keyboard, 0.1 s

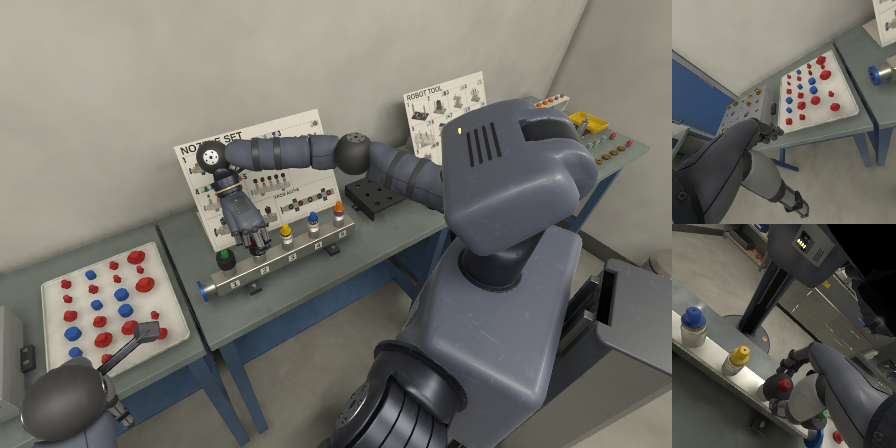R -187 635 583, 0 100 0, 61 0 -79, 36, tips 15 20 125, 24 70 126, 6 72 125, -10 40 66, -22 39 60. L -360 593 207, 0 100 0, 83 0 -56, 96, tips 15 12 123, 21 -106 124, 4 -106 125, -13 -107 122, -28 -104 102. Base. Camera 761, 1 70 71, 100 -1 0

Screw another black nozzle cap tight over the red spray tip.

R> e5 x17 thumb 1 8 -2 index 0 -3 -1 middle 0 -3 -1 ring 0 0 -2 little 0 1 -3
